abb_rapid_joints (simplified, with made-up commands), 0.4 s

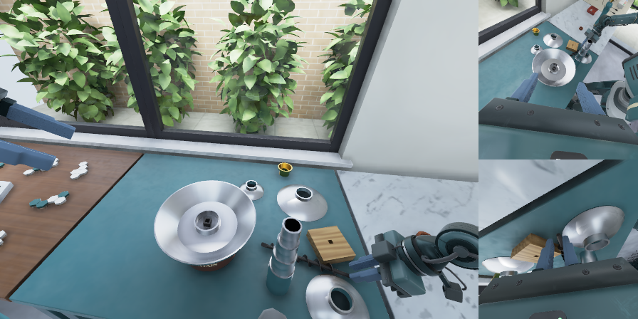R joints 38 73 -59 119 -92 55 140, 373 -229 37, 12 49 -87, -97 24 0, 18. L joints 19 65 36 121 -59 102 -16, 318 312 374, 36 -69 -63, -89 -46 0, 76. Torso joints 420. Base. Head 8 36. Camera 116 13 524, 80 12 -59, 14 -99 0
T_ROB_R: MoveAbsJ [38.0,72.9,-58.9,118.9,-92.2,55.5,139.9], v10, fine, tool0;
T_ROB_R: g_MoveTo 18.0;
T_ROB_L: MoveAbsJ [19.2,64.9,35.6,121.3,-59.1,102.4,-15.6], v10, fine, tool0;
T_ROB_L: g_MoveTo 76.0;
Set_torso [420.0];
Set_base [0.0,0.0,0.0];
Set_head [8.3,36.1];

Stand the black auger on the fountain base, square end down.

T_ROB_R: MoveAbsJ [37.2,70.0,-60.2,117.5,-96.0,54.8,141.5], v60, fine, tool0;
T_ROB_R: g_MoveTo 0.0;
Set_base [-0.2,-0.1,0.0];
Set_head [8.2,36.0];
